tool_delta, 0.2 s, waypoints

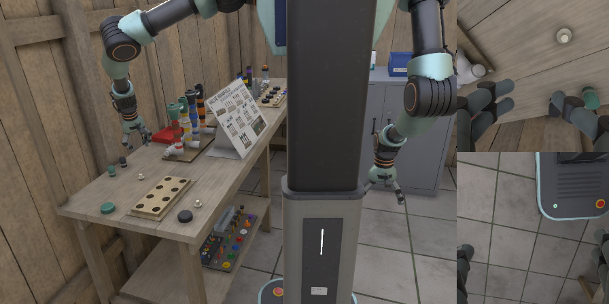R 474 701 965, 0 100 0, -99 0 11, 126, tips 0 -75 146, 12 74 147, -12 74 147. L -414 534 1233, -5 95 32, -79 16 -60, 40, tips 0 29 145, 12 -28 146, -12 -28 147. Base. Camera 1451, -3 43 90, 100 8 0

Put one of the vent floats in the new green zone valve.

R501500500500500500500 L530529529503493499501i500500500m500500500 B500500500
